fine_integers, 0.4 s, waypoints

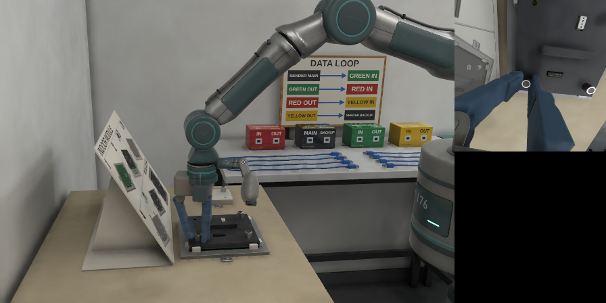R 717 -14 37, 0 0 -100, -98 20 0, 15. Base. Camera 822 932 498, -16 -95 -27, -99 16 2
71709,-1356,3707,19809,-24331,48,1472,0,0,0

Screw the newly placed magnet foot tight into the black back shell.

71512,-1407,3656,20621,-23686,40,2972,21,-17,0
